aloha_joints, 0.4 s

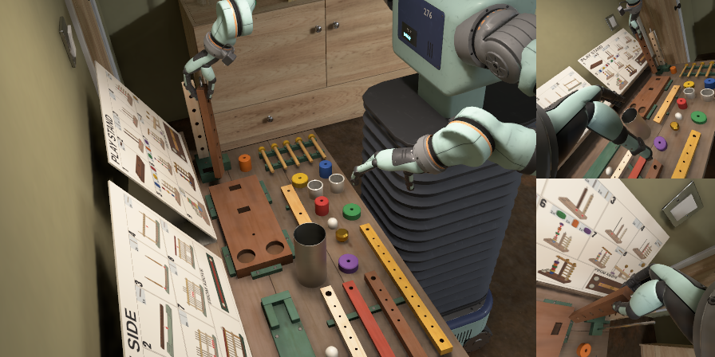R joints 110 39 -99 84 102 -91 126, 581 -85 298, 0 0 -100, 89 -46 0, 13, tips 13 26 104, 17 51 105, 3 51 105. L joints -20 71 28 134 113 -67 21, 327 314 261, 2 -31 -95, -88 45 -16, 81, tips 13 10 103, 18 -89 104, 3 -90 105. Torso joints 307. Base. Camera 691 941 882, -18 -75 -64, -95 30 -9
[-0.345, 1.239, 0.489, 2.331, 1.968, -1.175, 0.372, 1.00, 0.013, 0.010, 0.103, 0.018, -0.089, 0.104, 0.003, -0.090, 0.105, 1.913, 0.674, -1.723, 1.475, 1.781, -1.589, 2.203, 0.16, 0.013, 0.026, 0.104, 0.017, 0.051, 0.105, 0.003, 0.051, 0.105, 0.307, 0.000, 0.000, 0.000]

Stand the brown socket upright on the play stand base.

[-0.345, 1.238, 0.489, 2.331, 1.967, -1.174, 0.373, 1.00, 0.013, 0.010, 0.103, 0.018, -0.089, 0.104, 0.003, -0.090, 0.105, 1.867, 0.720, -1.649, 1.536, 1.680, -1.475, 1.968, 0.00, 0.014, 0.041, 0.099, 0.017, 0.041, 0.101, 0.003, 0.046, 0.103, 0.307, 0.000, 0.000, 0.000]
